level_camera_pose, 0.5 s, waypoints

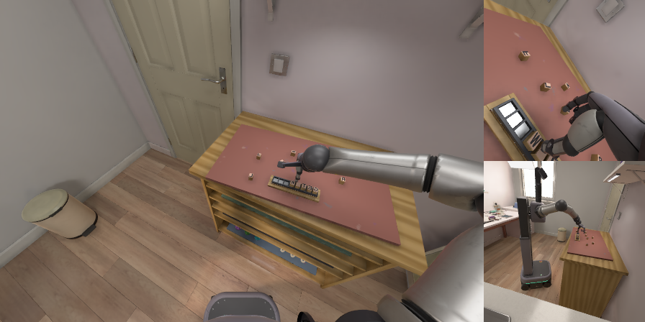R 207 498 394, 0 100 -1, 27 1 96, 39, tips 13 4 105, 13 74 105, 5 37 62, -8 34 55. Base. Head 0 48. Camera 1432, 0 74 67, 100 0 0
R552625348500600499527501596039t500500500i500500500m500500500r500500500 B500500500 E500500

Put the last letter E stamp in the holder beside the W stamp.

R564627367500600500493500600039
